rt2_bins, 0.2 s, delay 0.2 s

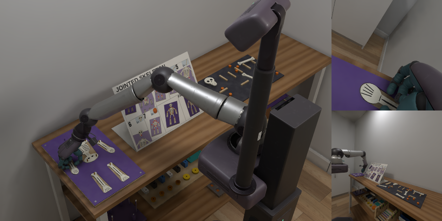R 569 463 11, -6 0 -100, 17 99 -1, 10, tips 18 29 107, 17 64 108, 6 43 74, -10 41 66, -21 40 59. Base. Camera -570 926 1364, 57 -49 -66, -65 -76 0

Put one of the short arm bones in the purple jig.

0 123 123 154 128 128 124 229 128 128 128 128 128 128 128 128 128 128 128 128 128 128 128 128 128 128
